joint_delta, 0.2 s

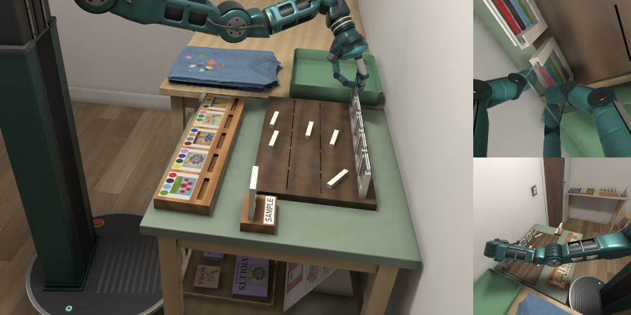R joints -13 67 41 -46 -86 -100, 743 53 104, 28 -5 -96, -35 93 -15, 21, tips 0 -28 153, 0 0 145, -24 14 152. Torso joints 530. Base. Camera 376 -1119 649, 4 83 -56, 100 -2 3

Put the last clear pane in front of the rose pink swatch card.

R499502493499502503513t500492500i505503501m494503500 B500500500
